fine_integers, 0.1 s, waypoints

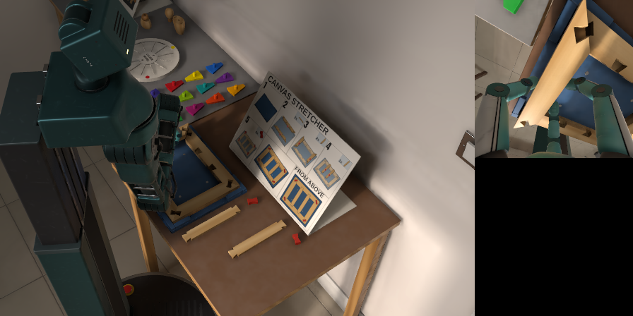R 104 398 52, 0 0 -100, 50 -86 0, 47, tips 0 -37 153, 25 14 152, -26 15 151. Base. Camera 244 -859 1457, 5 64 -76, 100 -8 0
10356,39783,5186,30300,8206,-28,4703,0,-3732,15254,2471,1427,15162,-2563,1480,15115,0,0,0

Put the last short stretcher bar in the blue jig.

10404,39818,5251,30306,8199,-56,3197,0,-2625,14963,2243,711,14969,-2562,779,15014,-2,0,-1
